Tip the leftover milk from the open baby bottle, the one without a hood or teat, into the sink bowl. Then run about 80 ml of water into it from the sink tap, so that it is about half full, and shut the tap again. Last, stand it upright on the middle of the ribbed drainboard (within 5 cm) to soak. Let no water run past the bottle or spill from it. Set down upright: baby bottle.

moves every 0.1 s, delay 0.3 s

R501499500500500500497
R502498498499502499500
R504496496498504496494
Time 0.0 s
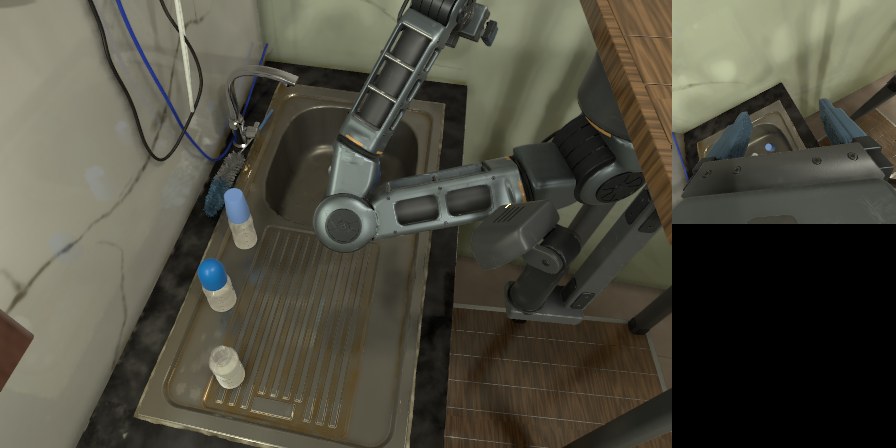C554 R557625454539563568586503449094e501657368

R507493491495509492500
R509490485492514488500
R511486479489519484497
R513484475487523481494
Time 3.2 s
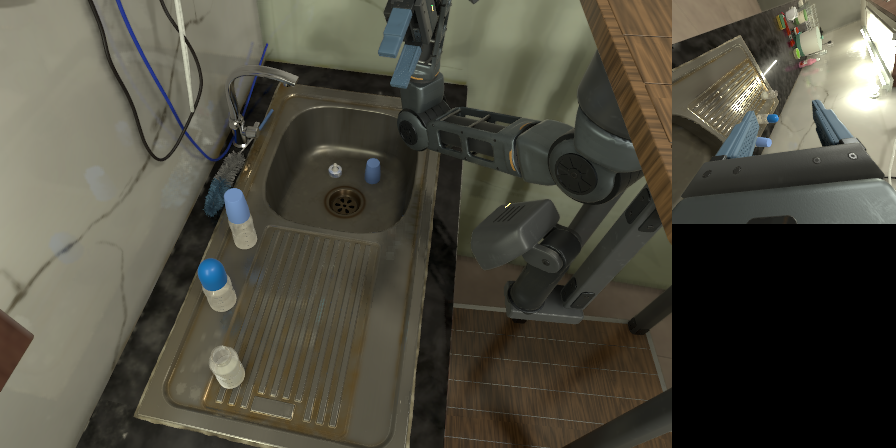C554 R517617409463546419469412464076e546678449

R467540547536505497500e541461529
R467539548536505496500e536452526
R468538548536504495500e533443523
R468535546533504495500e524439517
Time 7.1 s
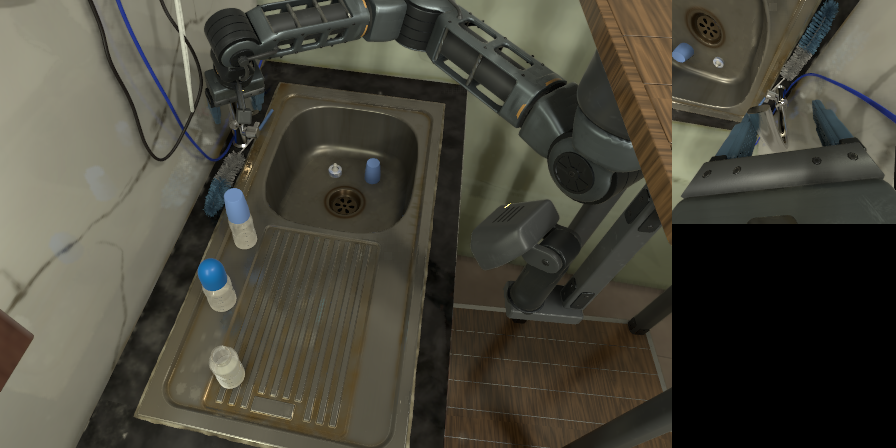C554 R446662437483593533411500454076e536619456

R507498495
R513497489e504491502
R517497480e506485502
R521498469498502502500e505489502
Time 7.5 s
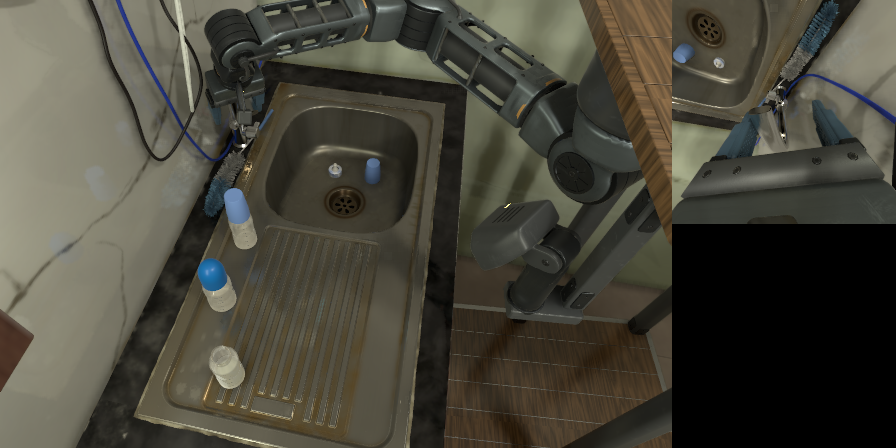C554 R446662437483593533411500455076e536619456

R522500459495504503500
R519502451491506505500
R514506446488508507500
R510509444484511510500
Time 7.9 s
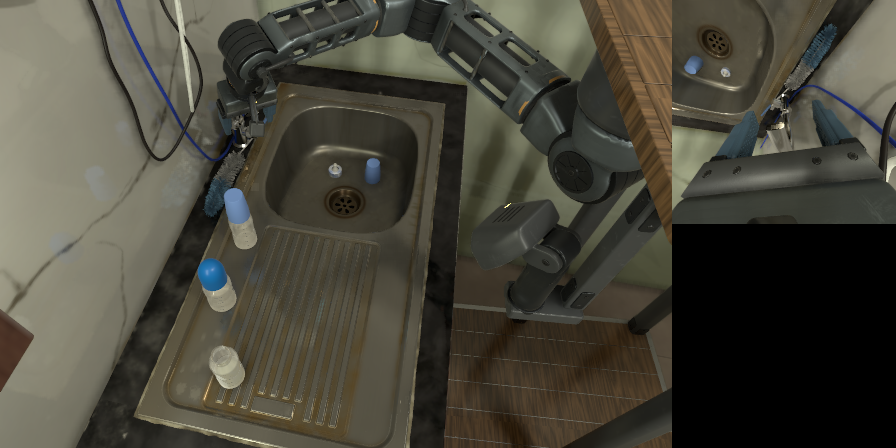C554 R453662427482593532410498456076e538615457

R506511443481514511500
R504513443479515510500
R504513443478515510500
R504513444477515509500e492542493
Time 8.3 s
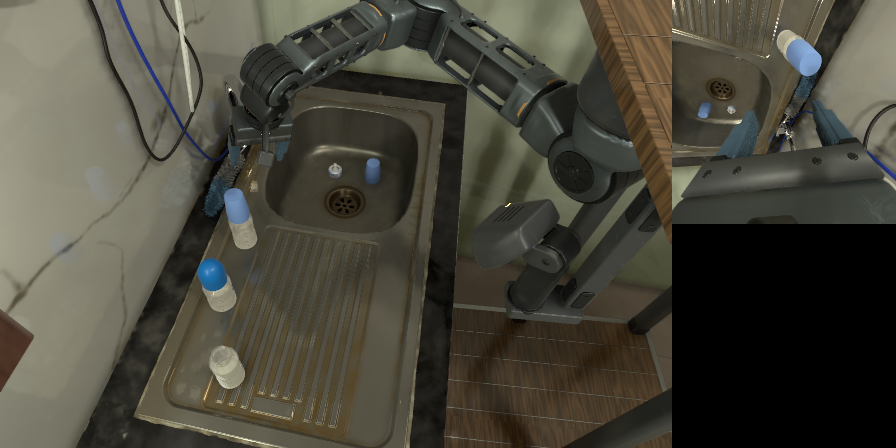C554 R459665405474595517406480471076e537620457

R504512444476515508500e493545492
R504513443476514506500e493544490
R504511444476514505500e492544485
R504511444475513504500e494546483
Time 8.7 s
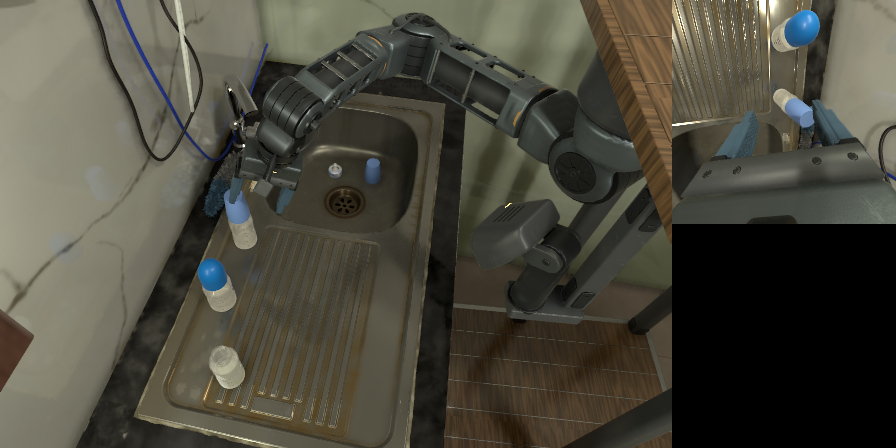C554 R460671381463593494407463502076e534634455

R504512444475513503500e496548481
R503514447474512501500
R501516450474511500500
R497520456474510499500
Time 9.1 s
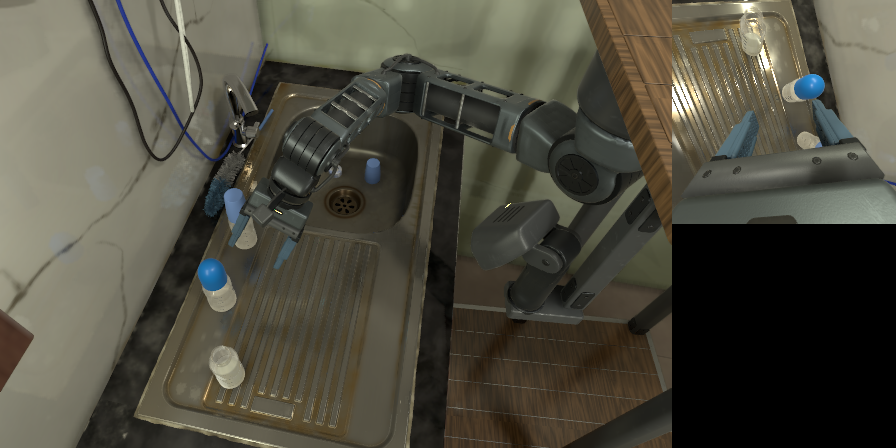C554 R461675361455586474412463530076e531652449

R494524462475509499500
R491524472479508498500
R491522480483506498500
R493516487488504499500
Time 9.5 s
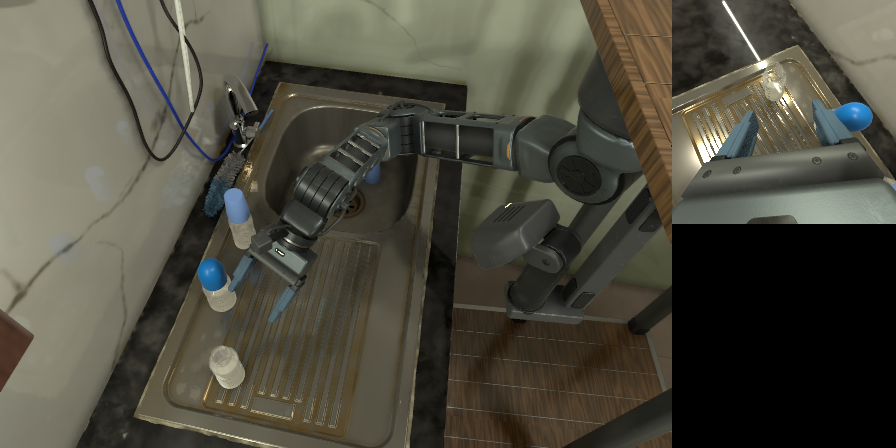C554 R461684338449570450420483557076e532674439

R496510493492502500500
R498503497496501500500
R500500499
hold
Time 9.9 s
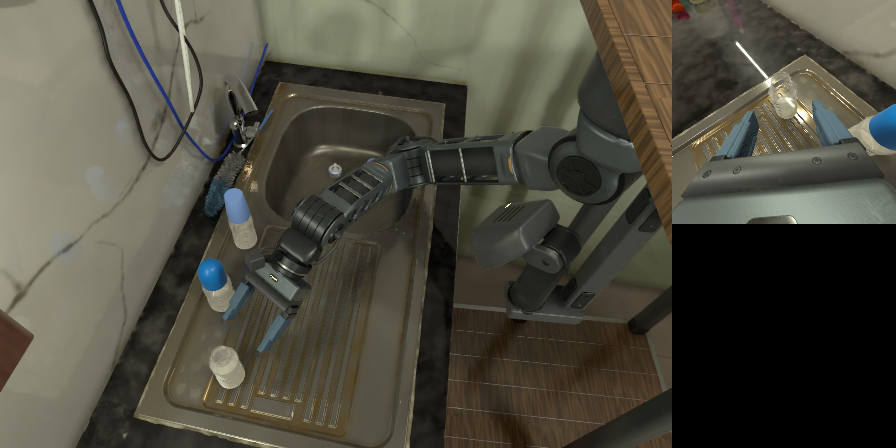C554 R458692330446559440425499566076e539691431

hold
hold
hold
R501498501
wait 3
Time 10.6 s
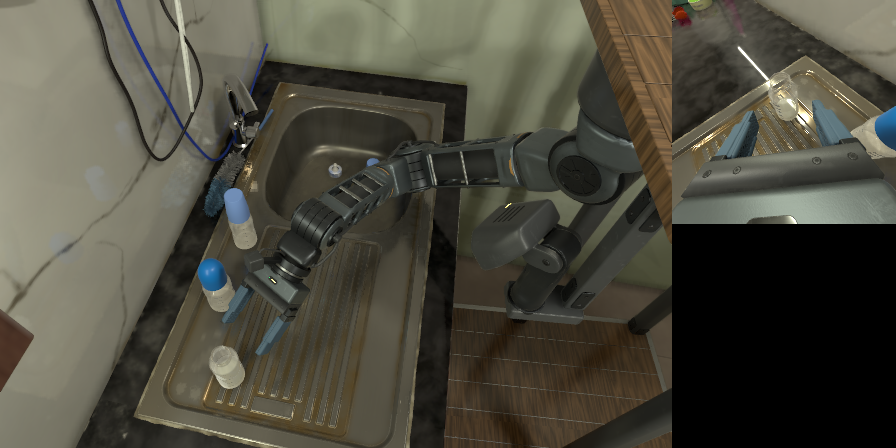C554 R457693329446558439425500566076e540694430

R498502497
R495505493
R490511487
R486515482500500500495
R484518480
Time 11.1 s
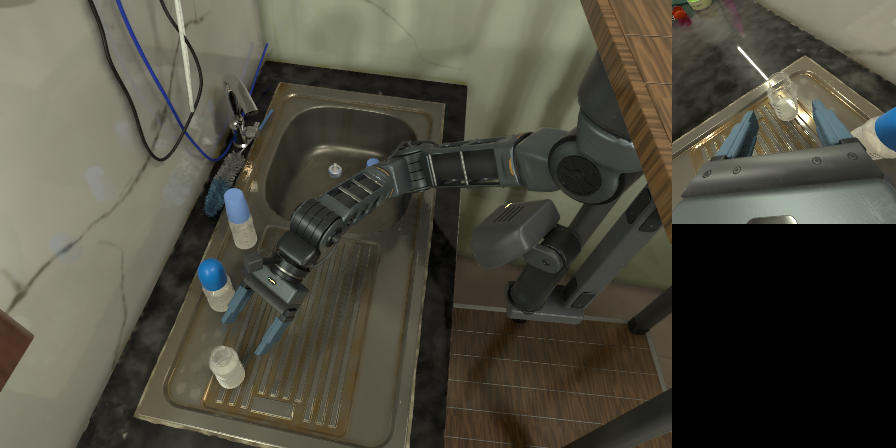C554 R456694329446558439425500566076e540694430

R485517480
R487515483
R489511486500500501497
R492507490
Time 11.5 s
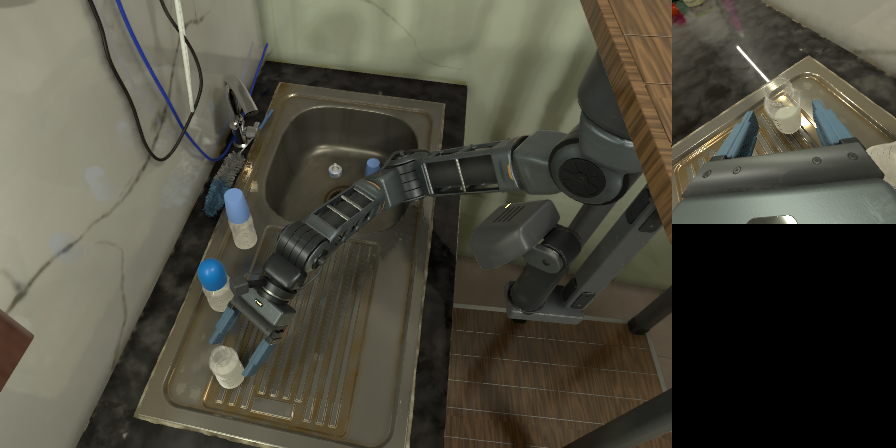C554 R450701322446558439425501566072e536695424

R496503494
R499501498
hold
hold
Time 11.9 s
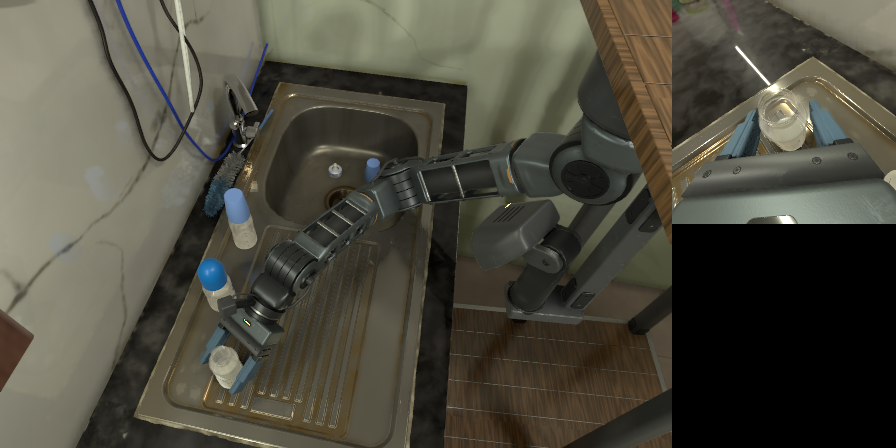C554 R446706316446558439425500566068e533695419

R501498500500500500496
hold
R501498500500500500496
hold
R501498500500500500496
hold
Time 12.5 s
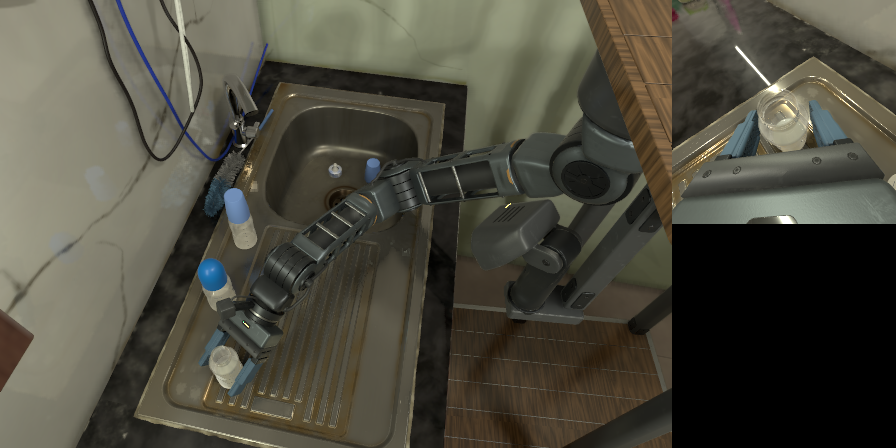C554 R446707316446558438425500566067e533696418

R501498500500500500496
R501498500500500500496
hold
R501498500500500500496
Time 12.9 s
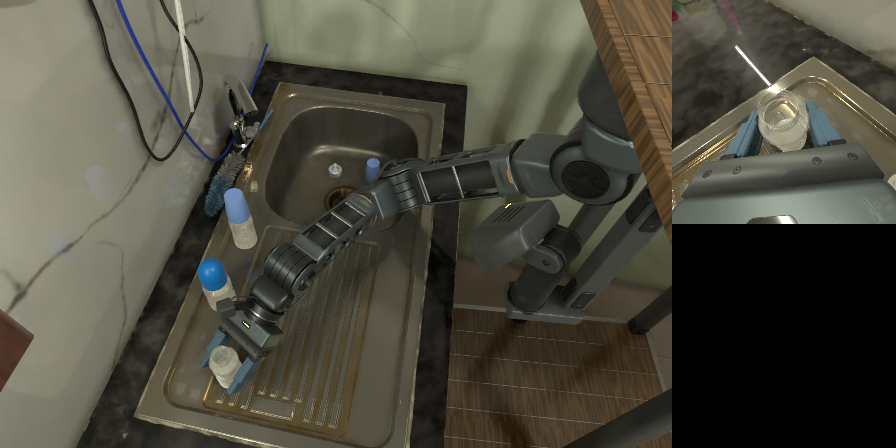C554 R446707316446558438425500566060e533695418

hold
R501499500500500500496
hold
R501499500500500500496
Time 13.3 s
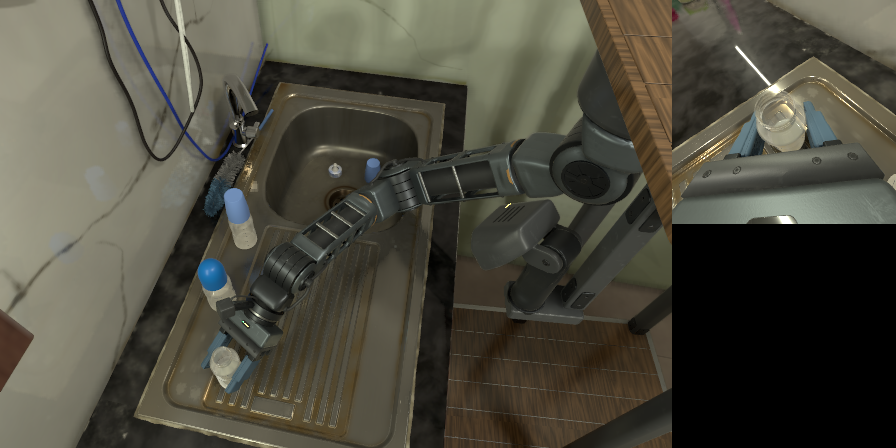C554 R446706316446558438425500566054e533695418

R501499500500500500505
hold
hold
R501496501
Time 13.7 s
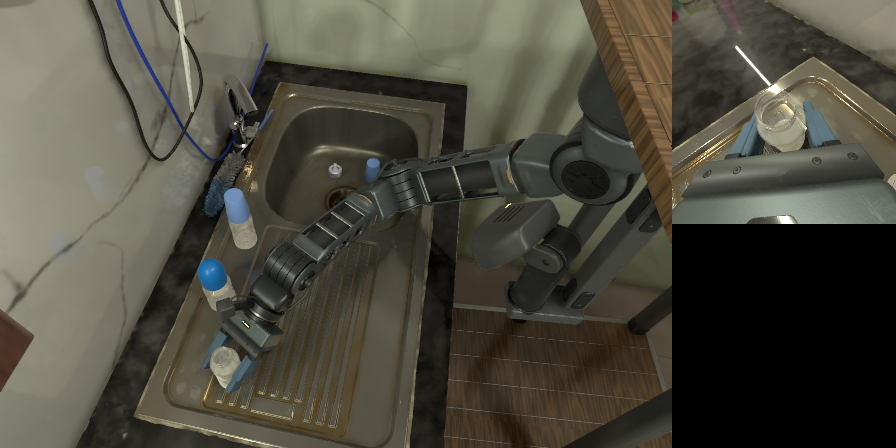C554 R446706316446558438425500566053e533695418

R502492503
R506488510
R511486517500499500500
R516484527500497500500
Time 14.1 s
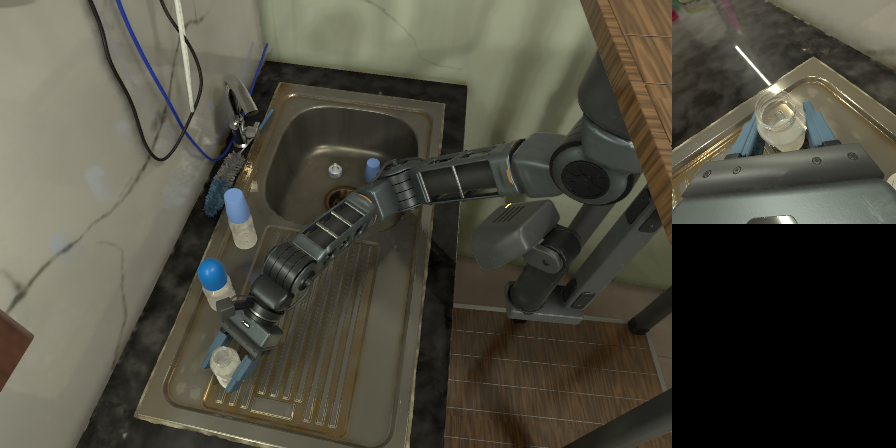C554 R446706316446558439425500566052e533695418

R520483535500497500500
R524485544500496500500
R528487549501495500500
R530490553501495499500
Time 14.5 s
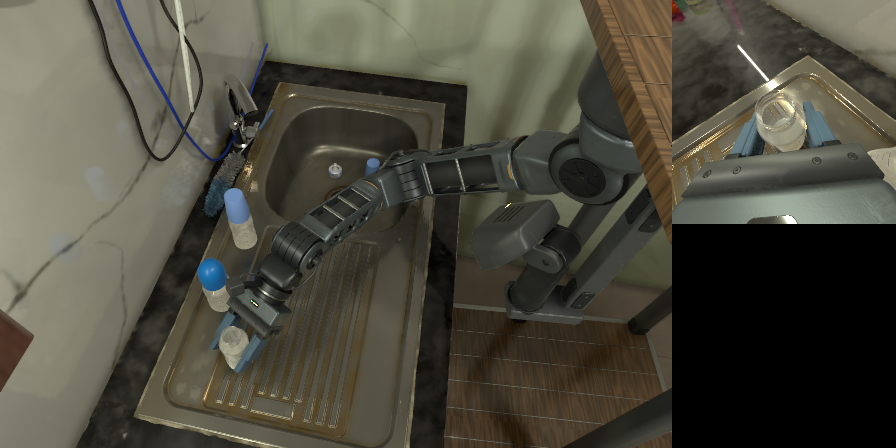C554 R450701325448558437423500564052e536694424

R530492553500495499500
R530495553500494499500
R530497553500494499500
R531498554500495499500
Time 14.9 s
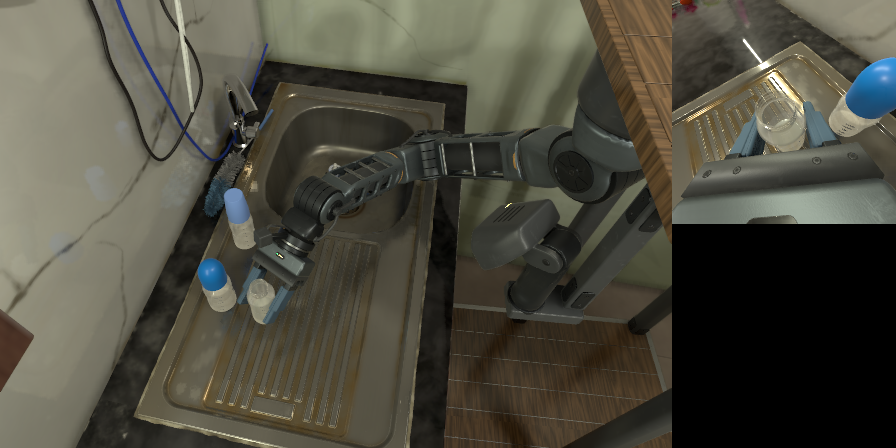C554 R461696345451558435420500560052e549693439

R531499554500495500500
R531499554500494500500
R530500554500494499500
R530500554500495499500
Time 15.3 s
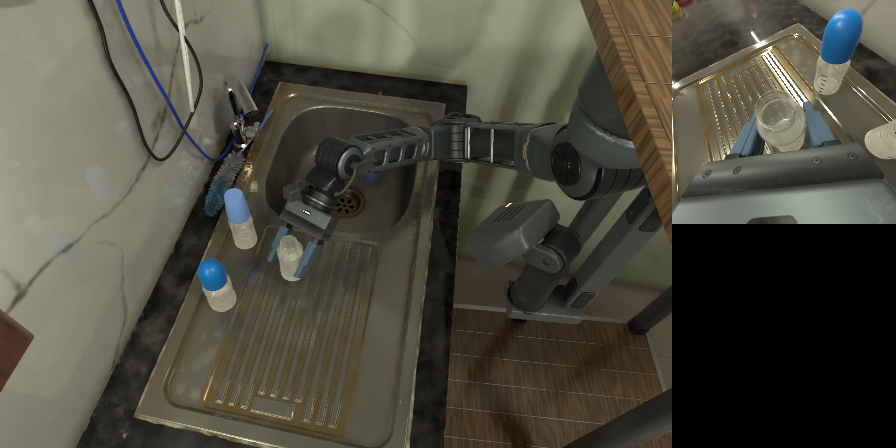C554 R472695365456558431416500554052e568692451

R531500553500495500500
R531500554500495500500e537497506
R530500554500495500500e532496504
R529499552500495500500
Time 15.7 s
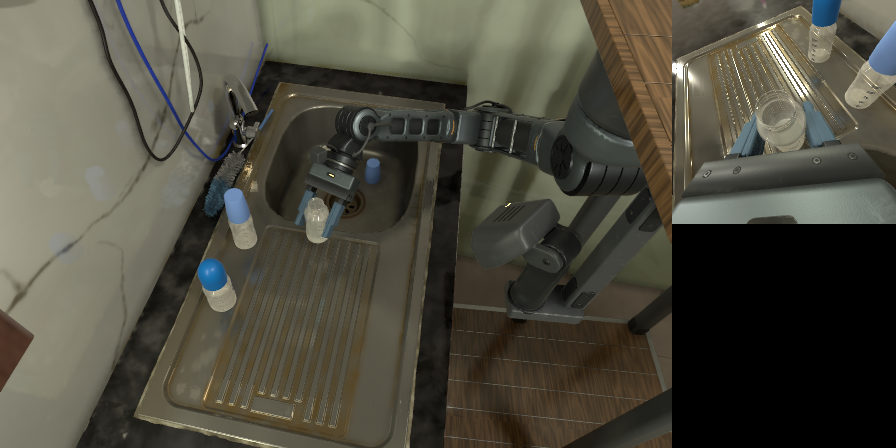C554 R485696390461558428412500547052e587690457

R528499550500495500500
R525499543500495499500
R520499535500496499500
R514499524
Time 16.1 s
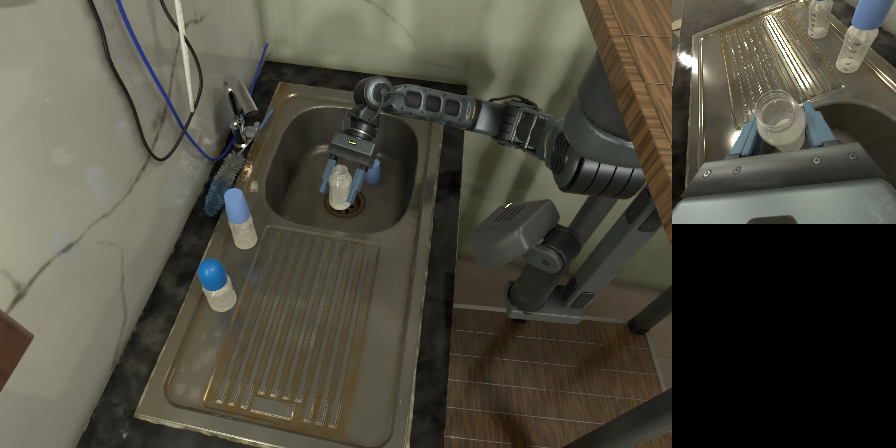C554 R496696409465557426409500542052e602689459

R509499515500499500500
R505498506
R502498502
hold
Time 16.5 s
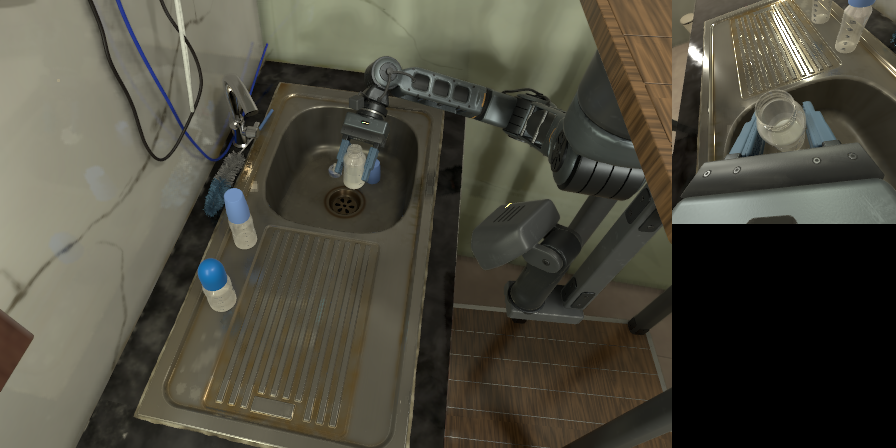C554 R505696425470557424407500537052e608685461

hold
hold
hold
R501499498
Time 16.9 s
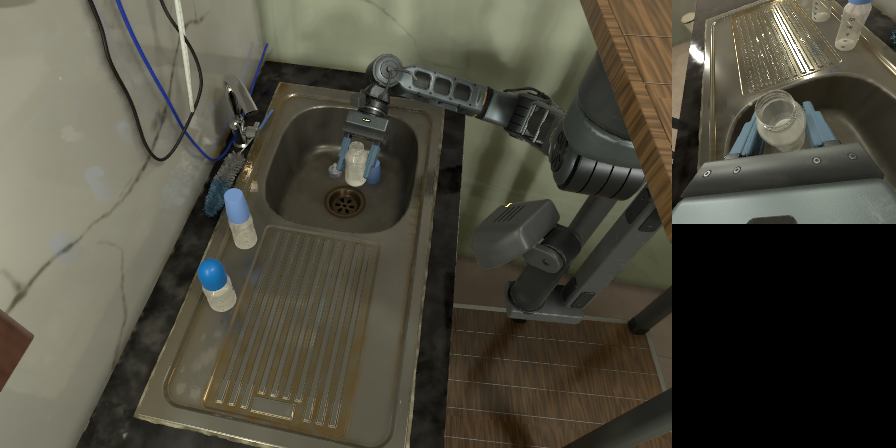C554 R505696426470557424407500537052e609685461

R500499498
hold
R501498499
hold
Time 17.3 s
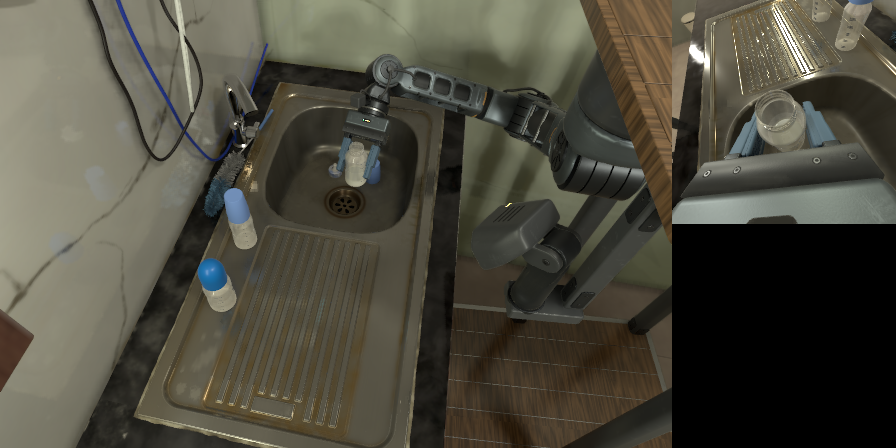C554 R505696426470557424407500537052e609685461

hold
R500498499498502498500
R500498499495505494500
R501498498490509488500
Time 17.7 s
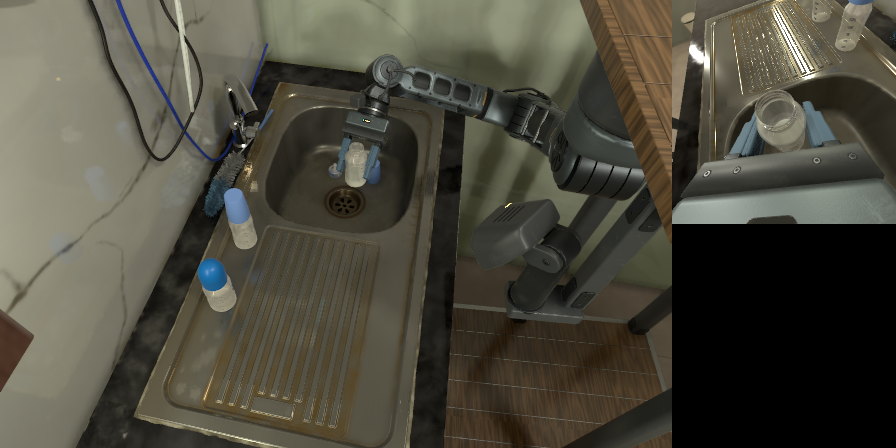C554 R505697426470557424407500537052e609685461

R501497498486513483500
R501496498482516478500
R501496499479518474500
R501496499478518472500
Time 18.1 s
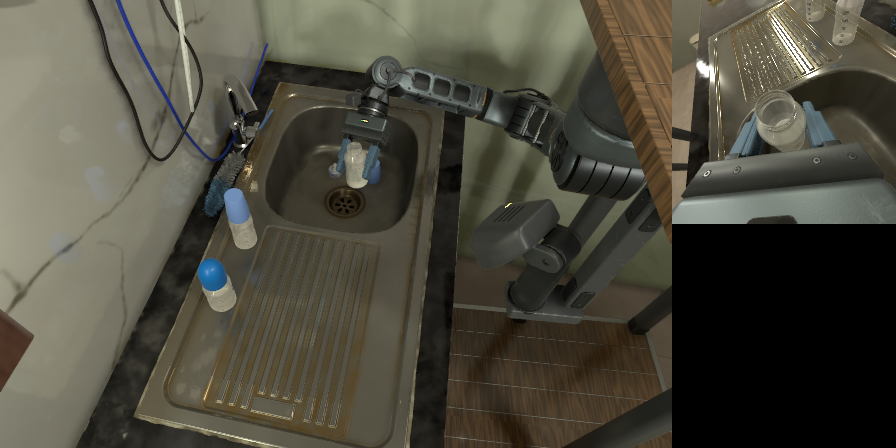C554 R505696426470553421412516544052e609685461

R500496498478517472500
R500496498478515471500
R501496498478513471500
R501496499479512472500
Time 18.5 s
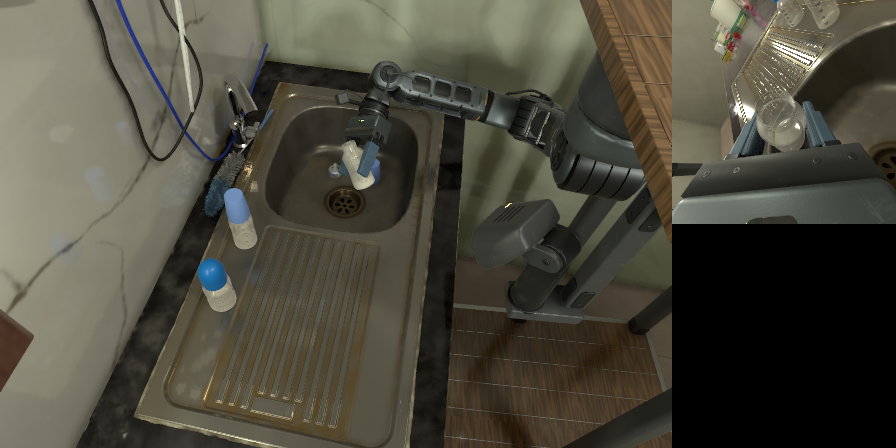C554 R505695425467540415439560552052e611686460

R501496499481511473500
R501497499483509475500
R500497499485507476500
R501497499486506477500
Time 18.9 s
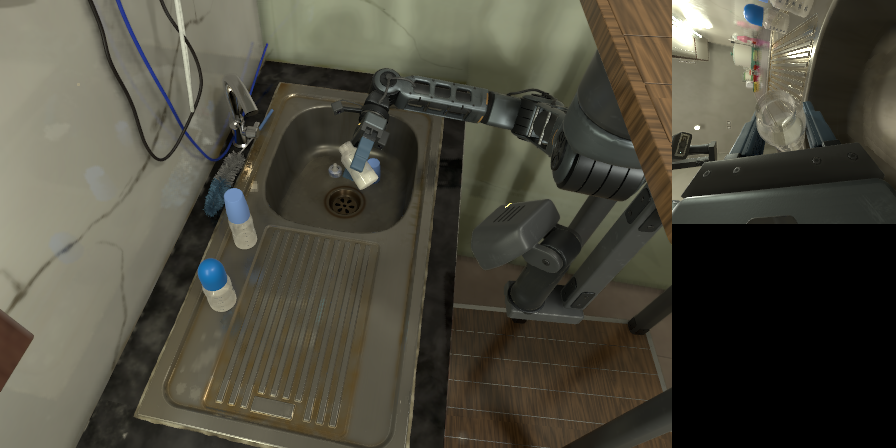C554 R505694425465527410480591535052e613685460

R501497499486506478500
R501497499486505478500
R500497499487504478500
R501497499487504478500
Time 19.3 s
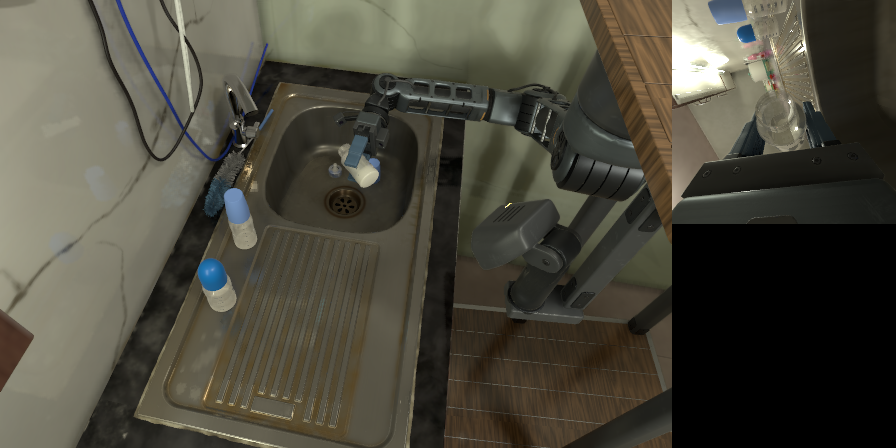C554 R505694425464519409516598514052e614682462

R501497499487504478500
R501497499487504478500
R501497499487503478500
R501497499487503478500
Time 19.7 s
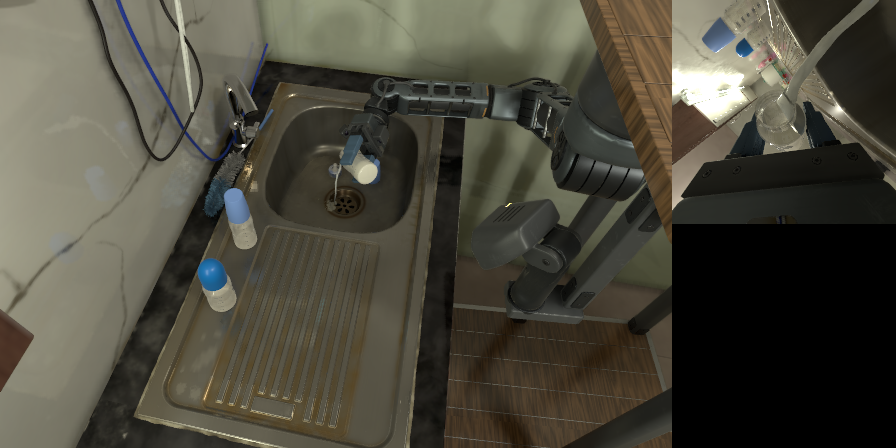C554 R505693425464513408547588494052e614679464

R501497500487502479500
R501498500490501483500
R501498499493501488500
R501498499496501493500
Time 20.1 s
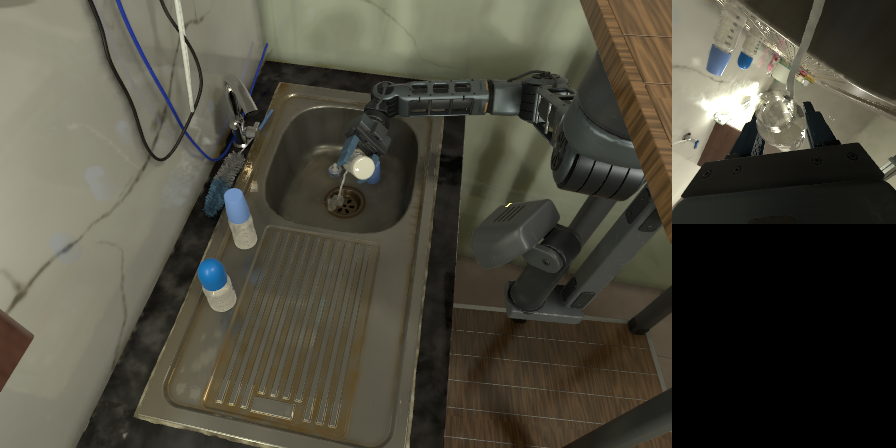C554 R505693425464507407572565477052e614675466

hold
hold
R501498499500500500500
hold
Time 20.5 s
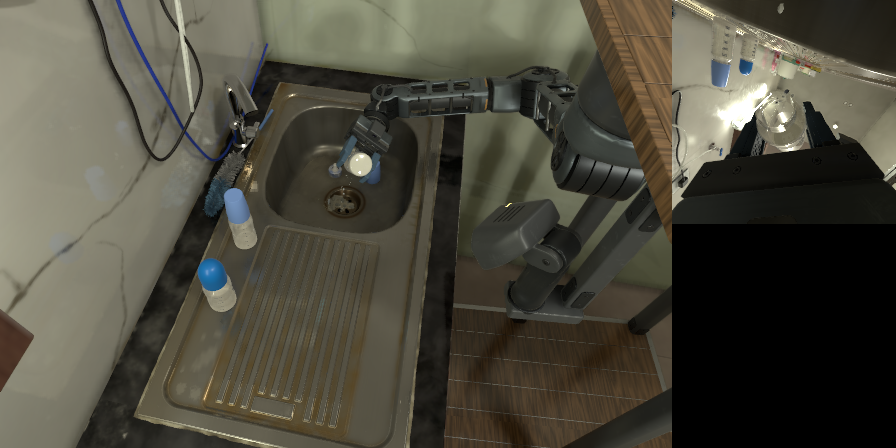C554 R505693425463504407581550470052e614673467

hold
hold
hold
R500499499502500503500
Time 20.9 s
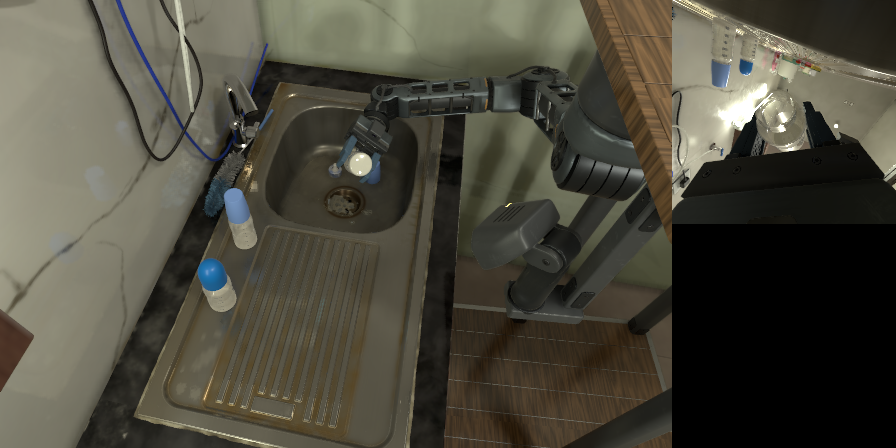C554 R505692425463504407581550470052e614673467

R499499500504499508500
R498499500508498514500
R497500500512498520500
R496501500516497527500
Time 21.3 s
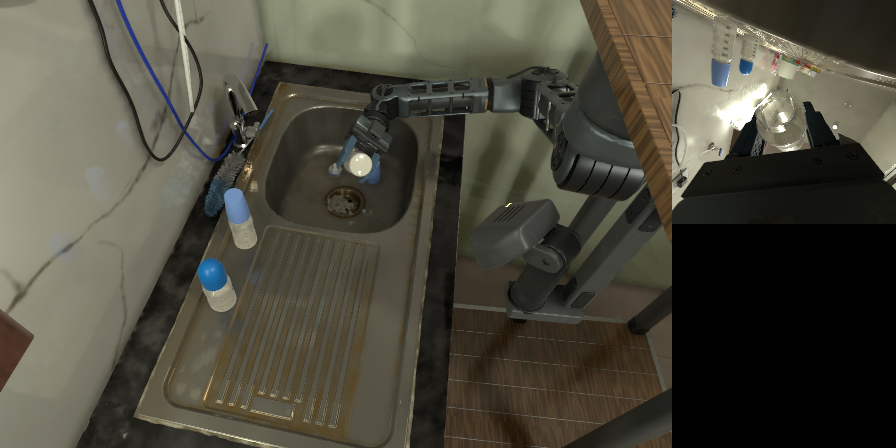C554 R505693425463504407580553471052e614673467

R494501501519495532500
R493501501521494535500
R493501501522494536500
R492502502523494536500
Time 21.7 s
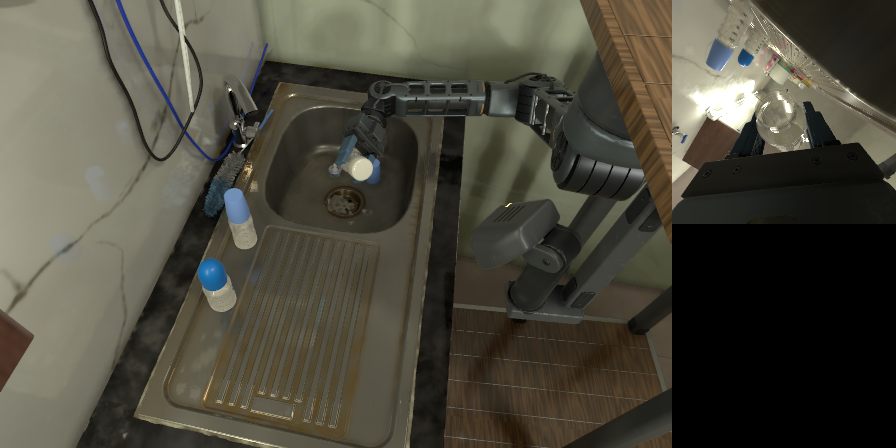C554 R503693425464510407558580486052e612677465

R488502503524494535500
R482503504526496532500
R475505506528500530500
R468506510529504527500
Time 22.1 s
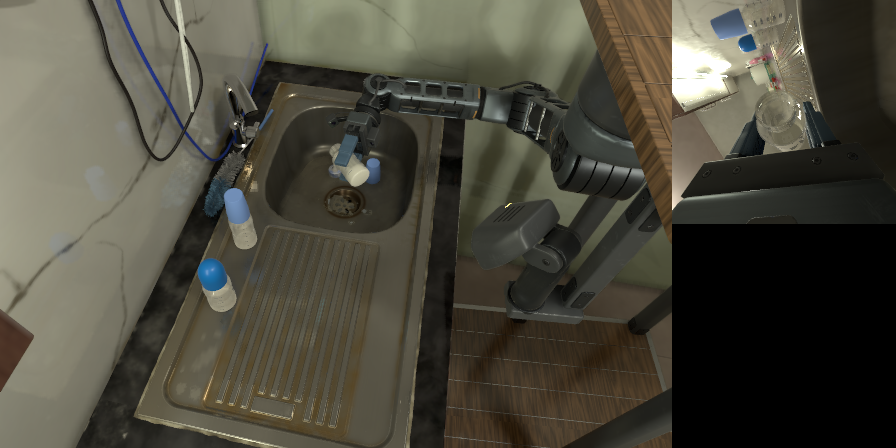C554 R499695426464521409510598519052e609682463

R462507512531506524500
R458507513533508521500
R456507514535508520500
R457507514535508517500e484490506
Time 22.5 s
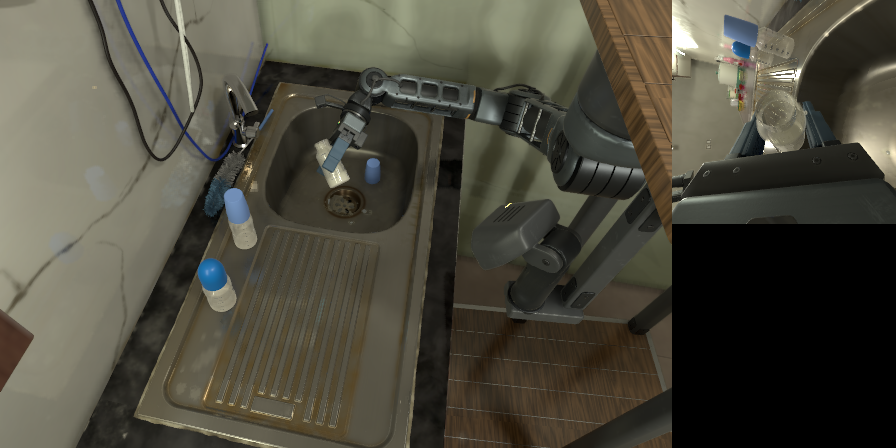C554 R487698430450538422473578556052e605683463

R458506513534507514500
R460504510529506511500
R463503505523504508500
R467502500516503505500
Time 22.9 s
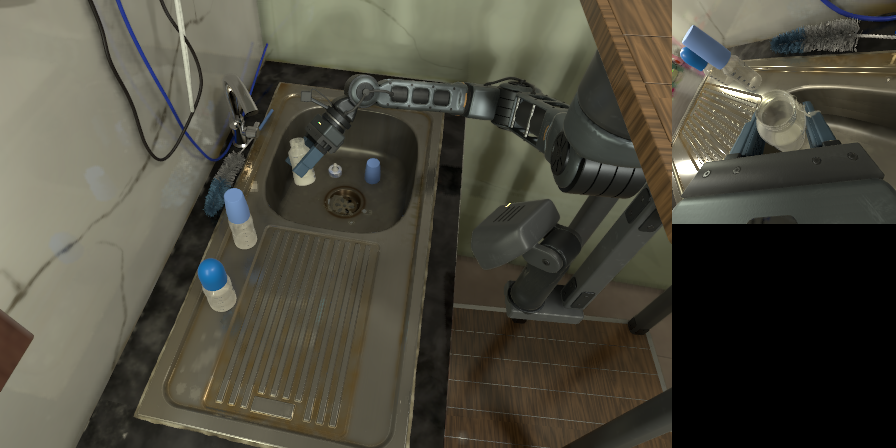C554 R471701435433553448465539585052e600680465

R470501496509502503500
R475501495504501502500
R481500494
R488499495
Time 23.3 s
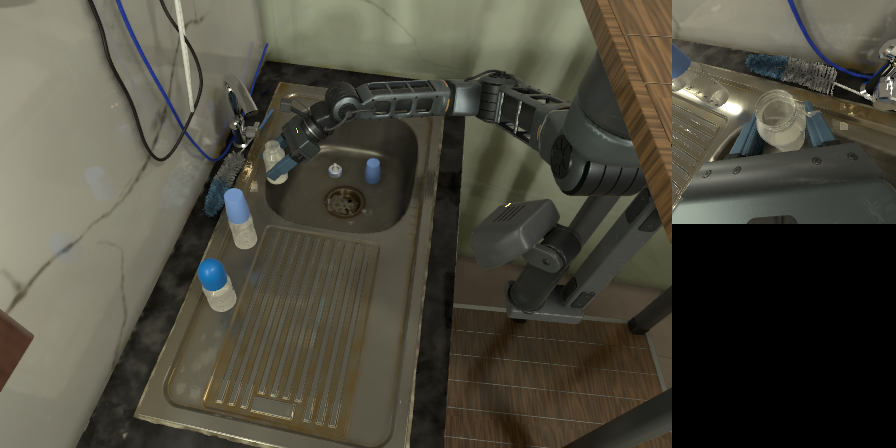C554 R454704437423558472468502595052e589675467

R493499496
hold
hold
hold
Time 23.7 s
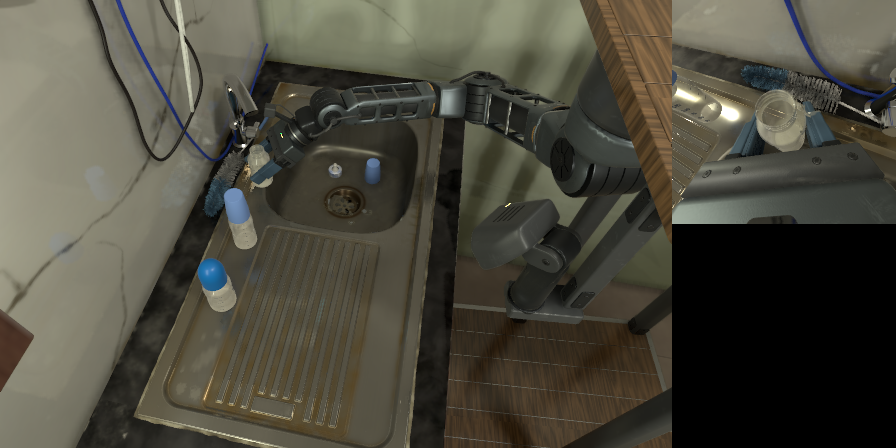C554 R447704435423558474468500595052e580675465

hold
hold
R501498500
hold
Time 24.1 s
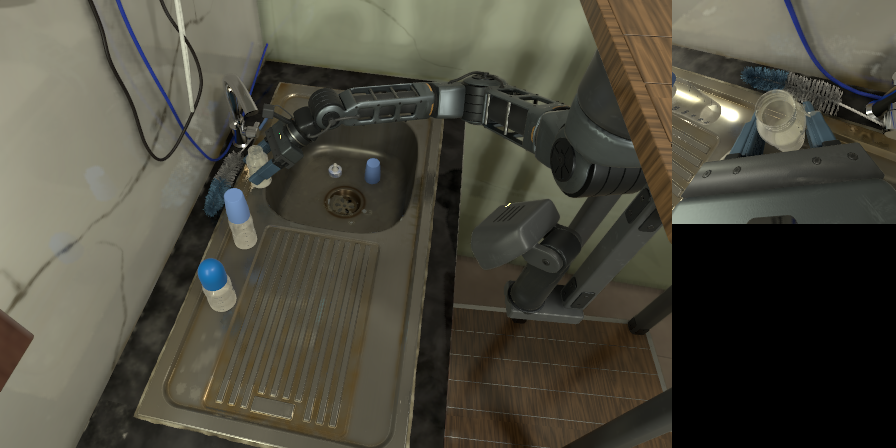C554 R446704435423558474468500595052e580675465

hold
hold
R502498500
R502500501
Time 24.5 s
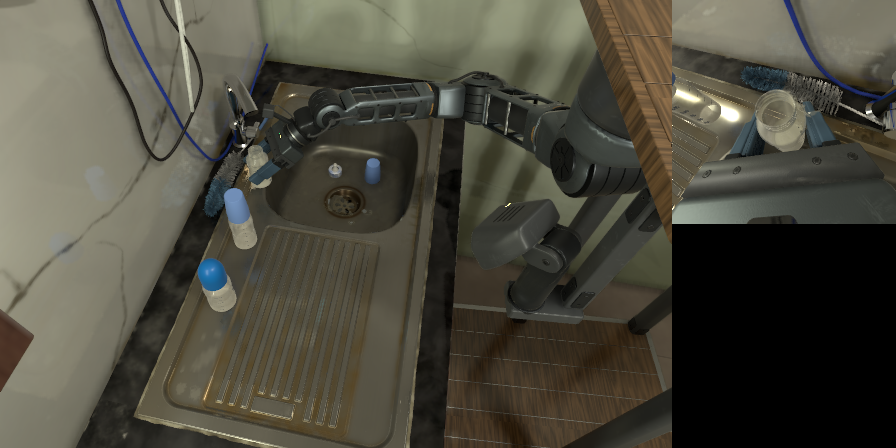C554 R446704435423558474468500595052e580675465

R502502502
R502503501
R502503499
R501504499
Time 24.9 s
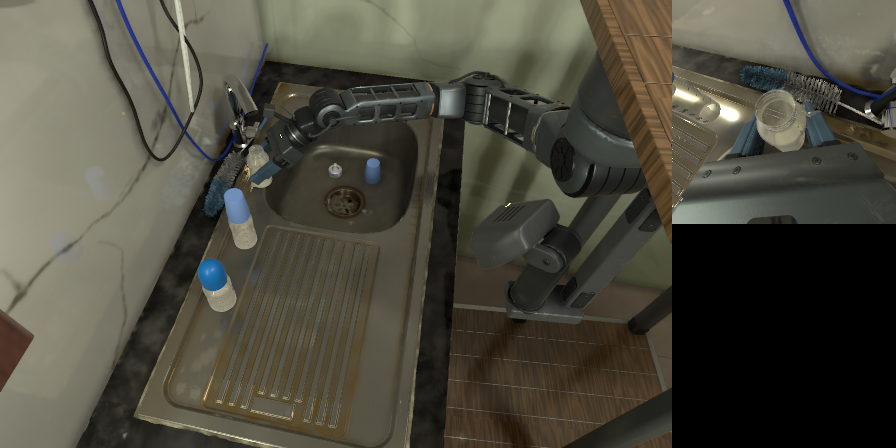C554 R446705435423558474468500595052e580675465

R500504499
R501498499
hold
hold
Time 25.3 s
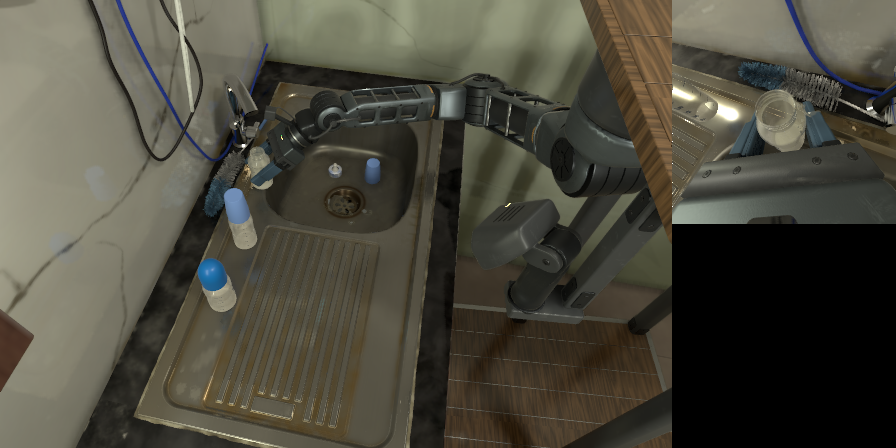C554 R446706436422557474468500595052e581676465

hold
hold
hold
R500498500500500500518
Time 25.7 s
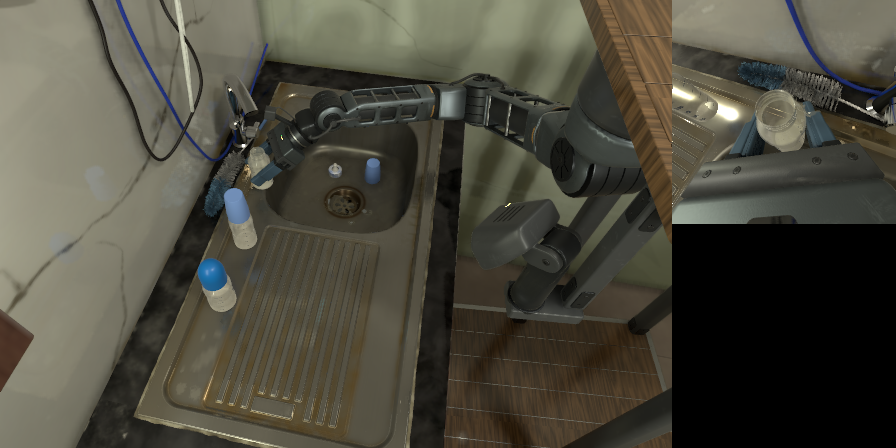C554 R446706436423558474468500595052e580676465

hold
hold
hold
hold
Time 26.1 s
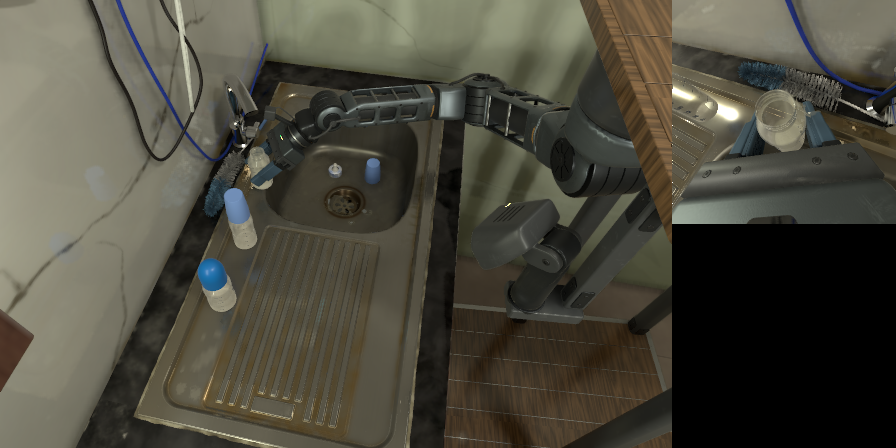C554 R446706436423558474468500595052e580676465

hold
R502498499
R505496500
R508493502
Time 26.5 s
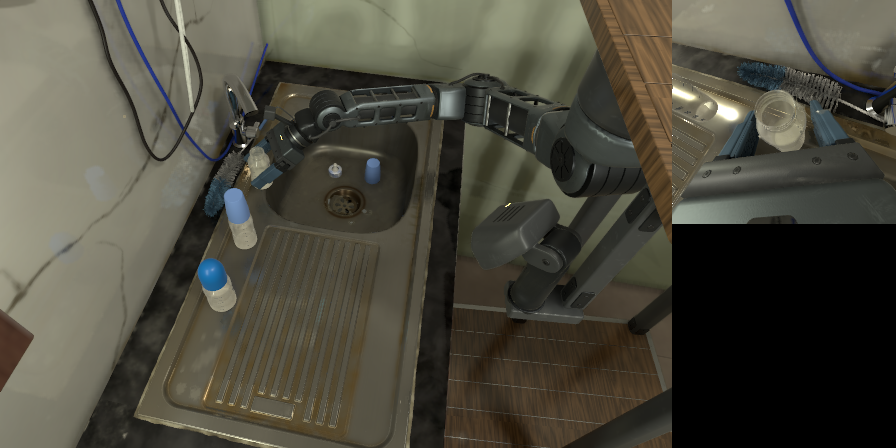C554 R446706436423558474468500595070e580676465

R515488504
R521483506501500500480
R526481510502499501500
R529481513505498503461
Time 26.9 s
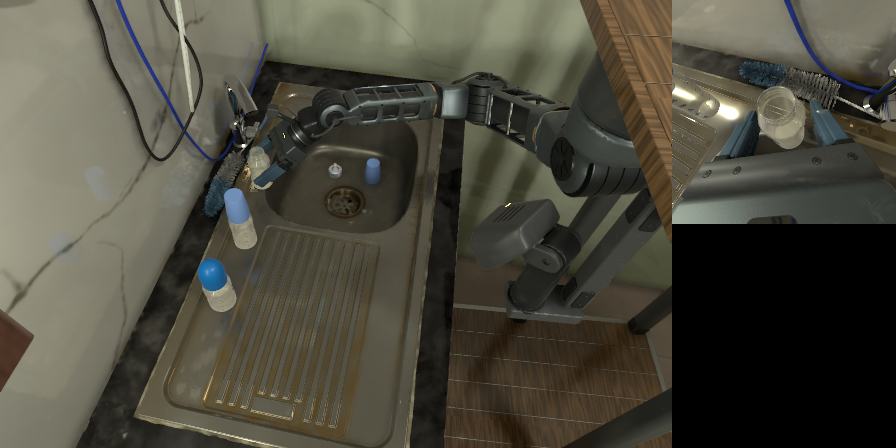C554 R448705436423558474468500595070e582676465

R528484516509496505500
R525489518512495507460
R520495520516493509460
R516499521520492511462
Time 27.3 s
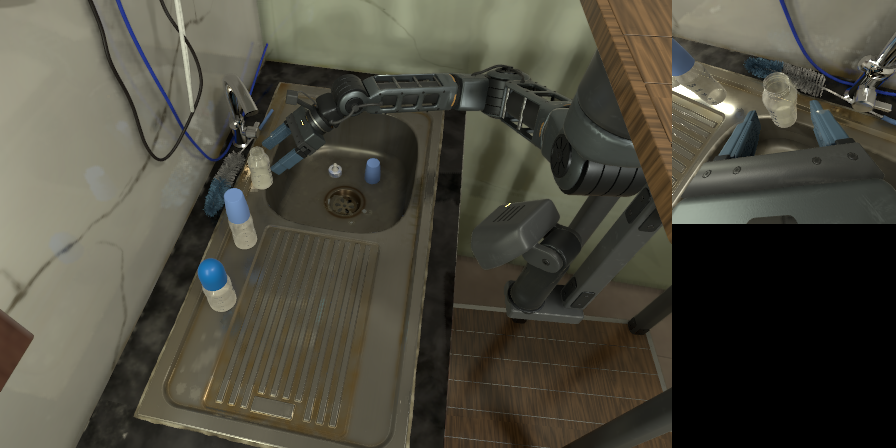C554 R459698441421557476467494594068e592673468

R511502522522492511500
R508503522523492511500
R502503522524493511500
R497503522524493510500
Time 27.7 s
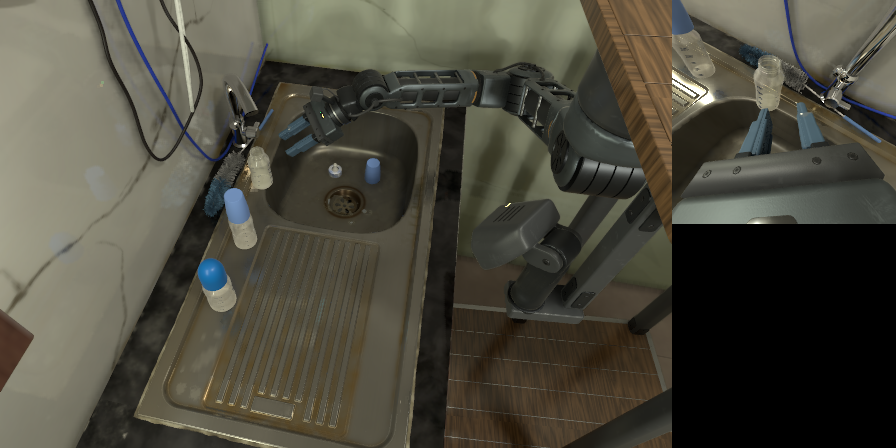C554 R467697450416550481461466585032e604672468

R491503522525494510500
R488503523525495509500
R486503522525495509500
R486502522526495509500
